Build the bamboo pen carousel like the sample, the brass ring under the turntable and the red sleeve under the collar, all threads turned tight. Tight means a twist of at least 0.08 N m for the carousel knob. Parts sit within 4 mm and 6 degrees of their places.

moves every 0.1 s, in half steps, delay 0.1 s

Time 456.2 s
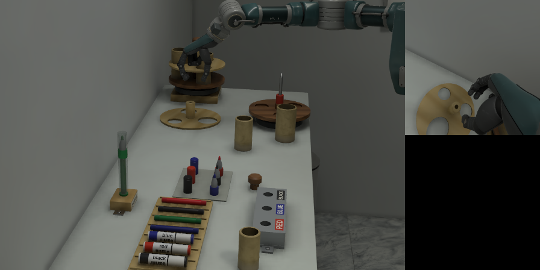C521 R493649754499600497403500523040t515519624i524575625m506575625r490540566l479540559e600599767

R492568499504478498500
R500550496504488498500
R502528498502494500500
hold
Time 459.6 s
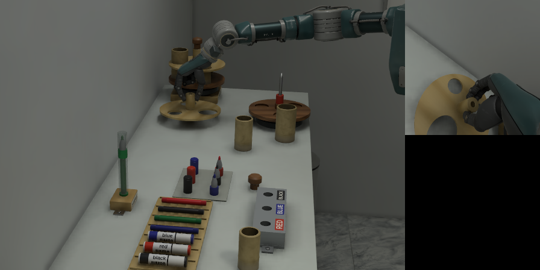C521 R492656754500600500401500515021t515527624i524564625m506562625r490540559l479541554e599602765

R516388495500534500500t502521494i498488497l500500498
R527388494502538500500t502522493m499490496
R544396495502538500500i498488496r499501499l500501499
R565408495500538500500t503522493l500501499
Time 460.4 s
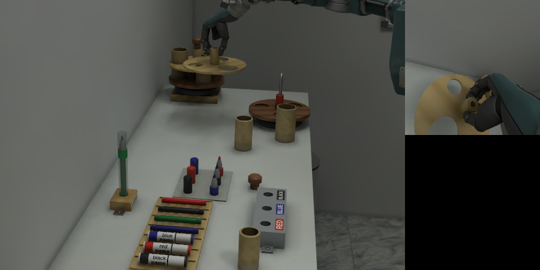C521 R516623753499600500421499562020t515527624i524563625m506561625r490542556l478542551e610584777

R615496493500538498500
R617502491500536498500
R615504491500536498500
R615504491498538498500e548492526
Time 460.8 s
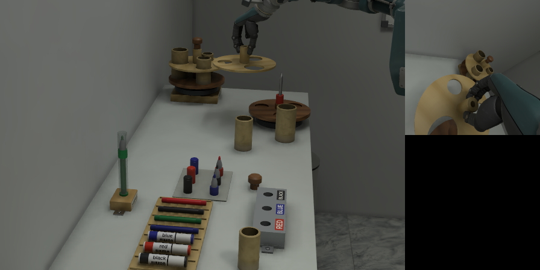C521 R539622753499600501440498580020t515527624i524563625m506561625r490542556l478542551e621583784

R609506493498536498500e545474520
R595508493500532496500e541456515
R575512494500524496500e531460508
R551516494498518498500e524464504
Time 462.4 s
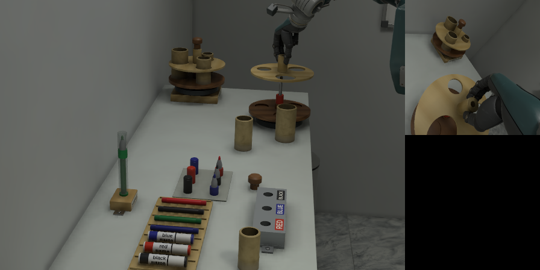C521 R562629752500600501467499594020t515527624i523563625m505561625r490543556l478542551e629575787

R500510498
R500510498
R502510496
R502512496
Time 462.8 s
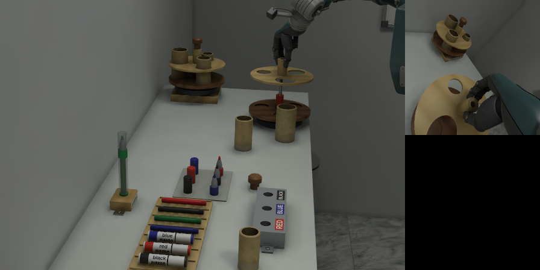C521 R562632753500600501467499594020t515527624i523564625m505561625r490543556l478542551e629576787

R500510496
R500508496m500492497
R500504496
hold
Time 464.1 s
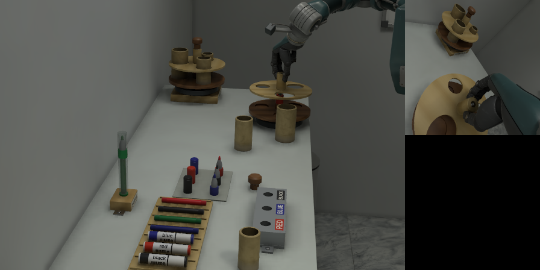C521 R562644753502600500464501593020t515527624i523564625m505561625r490543556l478542551e628582787

R502512496
R502506496
hold
hold
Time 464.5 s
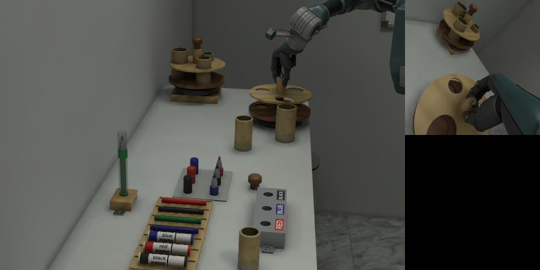C521 R562646753502600500464501593020t515527624i523564625m505561625r490543556l478542551e628583787

R500502498t501517495i499490497m500494498
Rt500506499i500496499m500498499
Rt500499500i500501500m500501500
Rt500499500
Rt500499500i499502500m500502500
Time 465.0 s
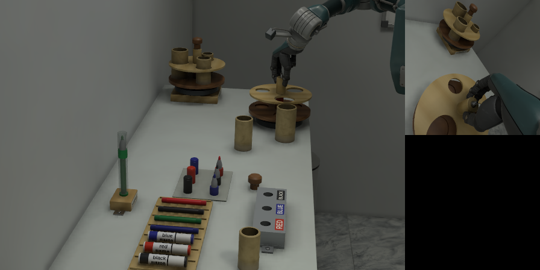C521 R562646753502600500464501593024t515525624i523565625m505563625r490543556l478542551e628583787

Rt500498500i500502500m500503500
Rt500495500i500506500m500508500r500499501l500499501
Rt500493500i500507500m500510500r500498504l500500503
Rt500496500i500506500m501507500r500499503l500499503
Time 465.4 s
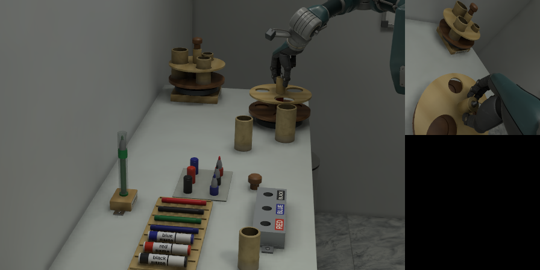C521 R562646753502600499464501593035t515521624i523571625m505570625r490542558l478541552e628583787

Rt500499500r500499506l501498506
Ri501501500r500499505
R500494496r500499505l500500503
R502490496r500500502l500500502
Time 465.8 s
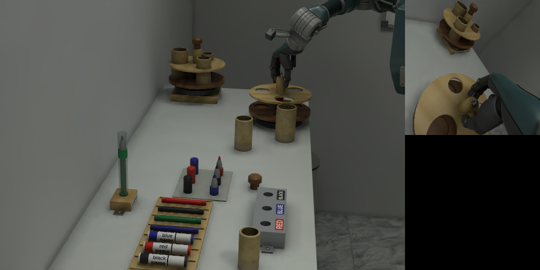C521 R562646753502600499464501593039t515520624i524574625m506573625r490540564l479539558e628583787

R500480496r500500502
R500468496
R495448488500494500500
R488436473500488500500
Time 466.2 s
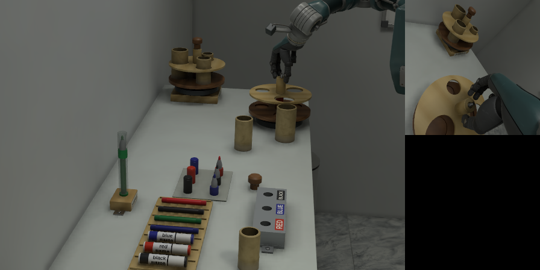C521 R562640752502600499463501593039t515520624i524574625m506573625r490540566l479539559e629580787

R468446441500478500500
R453464414500470502500
R442482395500464502500
R442490393500462502500
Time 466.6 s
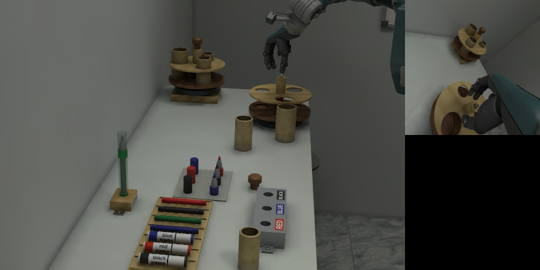C521 R553632737501600500446501584039t515520624i524574625m506573625r490540566l479539559e618576781

R442496393500464500500
R444498393500464500500
R444504393500464502500
R444514395500464502500
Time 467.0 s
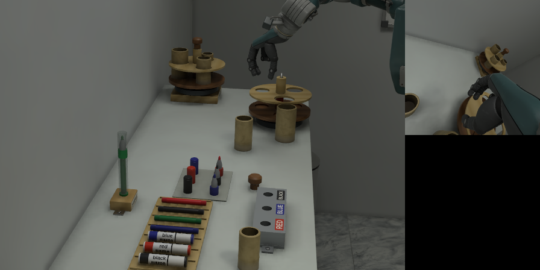C521 R542631716501600500426501568039t515520624i524574625m506573625r490540566l479539559e603575770

R448532402498464502500
R451548410498464502500
R465564431498466502500
R478572454500472502500
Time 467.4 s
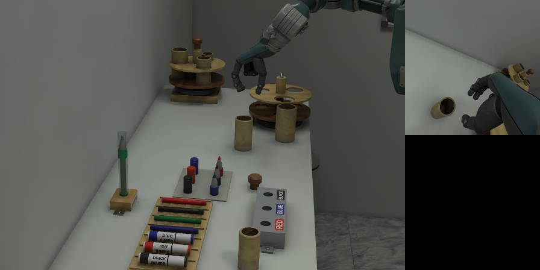C521 R532640698501600500412501547039t515520624i524574625m506573625r490540566l479539559e594580760

R492566479500480502500
R499550492500488502500
R502528498
R502510498500498500500
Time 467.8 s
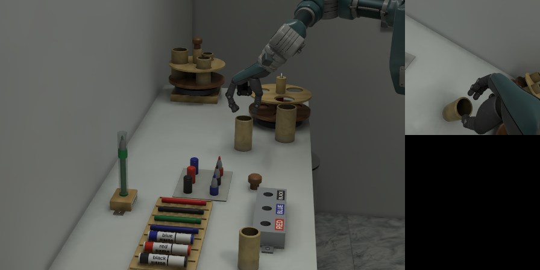C521 R531651695500600500408500538039t515520624i524574625m506573625r490540566l479539559e593586759

hold
hold
hold
R498518498t500495500i500506500m500506500
R498536500500500502500t500489500i500511500m500512500
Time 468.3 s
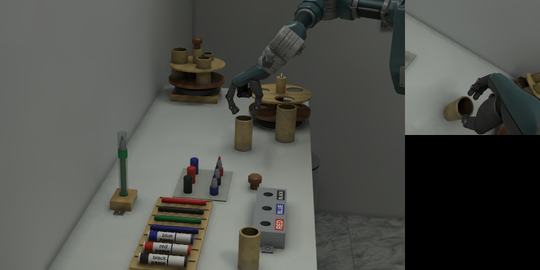C521 R531652695500600500407500538041t515519624i524575625m506575625r490540566l479539559e593587759

R498540498i500510500
R500528498
R502514496
Rt500499500
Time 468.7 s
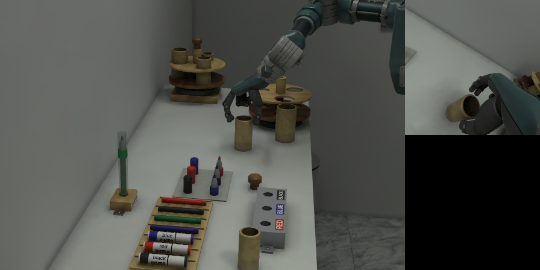C521 R530658695500600500407500538061t515509624i524585625m506585625r490540566l479539559e592590758

hold
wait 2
Rt500506500i500495500m500495500
hold
Ri500495500m500495500
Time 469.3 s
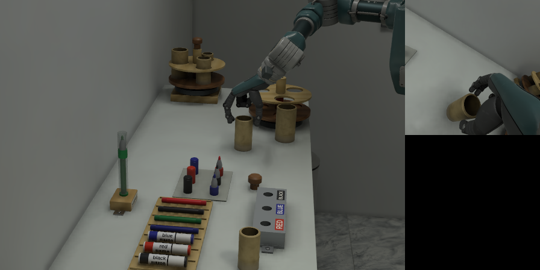C521 R531658695500600500407500538054t515513624i524581625m506582625r490540566l479539559e592590759

Rt500504500i500495500m500495500
R500500498t500504500i500495500m500495500
Rt500504500i500495500m500495500
Rt500499500i500495500m500495500
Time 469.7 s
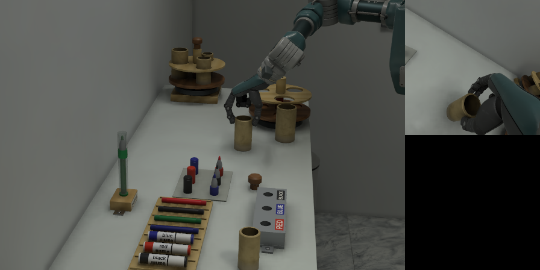C521 R530658695499600500407500538045t515515624i524576626m506576625r490540566l479539559e592590759

Rt500504500i499498500m500498500
Rt501514498i499495499m500495498r500500498l500500498
Rt502525495i499491498m500492497r500500497l501500497
R500492498t502526495i499489498m500490497r500500497
R500480498t502525494i499487497m499487496r500500497l501501497
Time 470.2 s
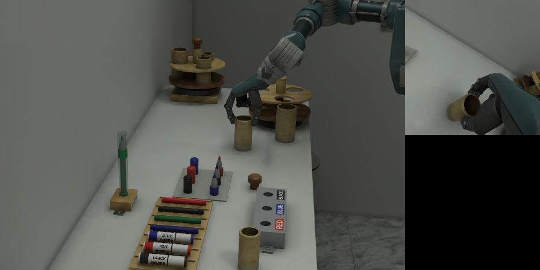C521 R530658695500600500407500538042t515518624i524575625m506575625r490540564l479539557e592590759

R500456498r500500497
R502432496500498500500t501525494r500500497l500500498
R500408498500496500500r500500497l500500498
R502390500500494500500
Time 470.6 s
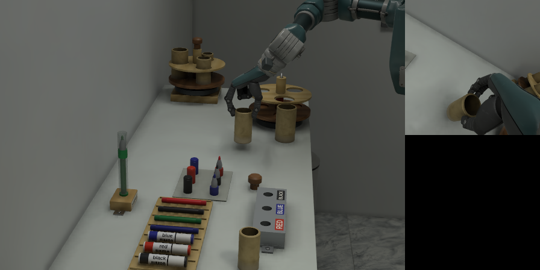C521 R530648695499600500407500537042t515518624i524574625m506575625r490540560l479540554e593583760

R504380504500492500500m500488497r500501497l500501498
R508378507500492500500
R511382515500492498500
R520388528500494498500r499501499l500501499
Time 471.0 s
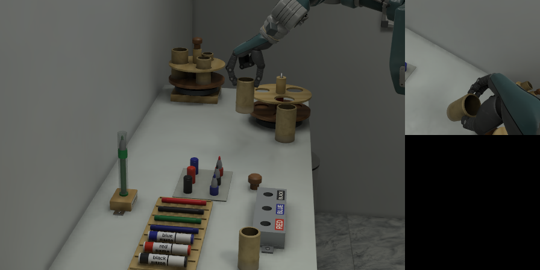C521 R531624697499600500405500532042t515518624i524574625m506575625r491541557l479541552e598570763

R534412547500494500500
R552452572500492500500
R565486591500492500500r500502499
R568500600500494500500
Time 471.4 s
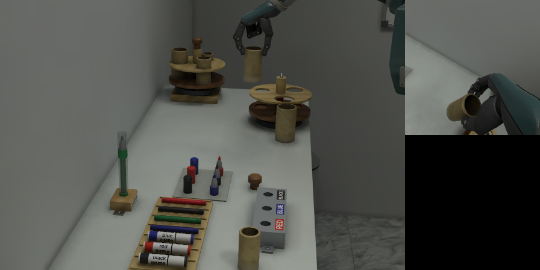C521 R539610708500600500404500527042t515518624i524574625m506575625r490542557l478542551e612566775

R569500598500494500500
R567500596500492498500
R567500594500492498500
R569500596500492498500
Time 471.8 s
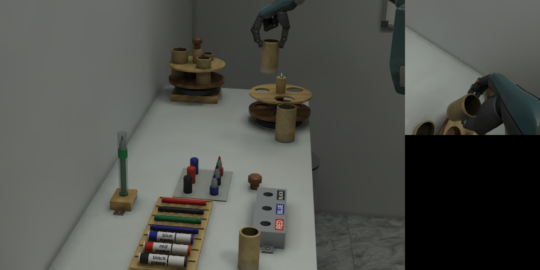C521 R552610729500600500403500523042t515518624i524574625m506575625r490543556l478542551e635571788

R569498596500492500500
R569498598500494500500
R563512591500494500500
R556536581500492498500
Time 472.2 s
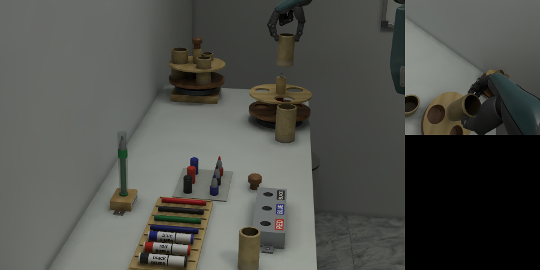C521 R566610750500600499402500518042t515518624i524574625m506575625r490543556l478542551e660578794

R543560560502492498500
R526574532e560528499
R511572511500496500500e530520496
R502556500
